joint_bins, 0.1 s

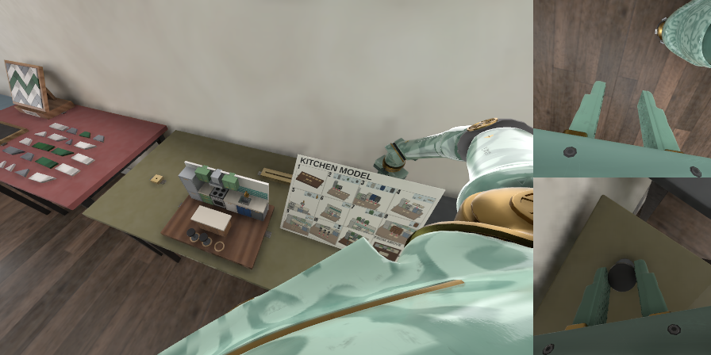R joints 69 71 -124 54 -93 43 -110, 309 -715 52, -1 -30 -95, -100 0 1, 27. L joints 47 92 -46 124 125 -107 22, 312 424 306, -1 0 -100, -70 -71 0, 36. Torso joints 475. Base. Head -26 50. Camera 97 -34 668, 57 -28 -77, -44 -90 0

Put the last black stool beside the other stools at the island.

128 128 128 128 128 128 128 52 128 128 128 128 128 128 128 83 128 128 128 128 128 128
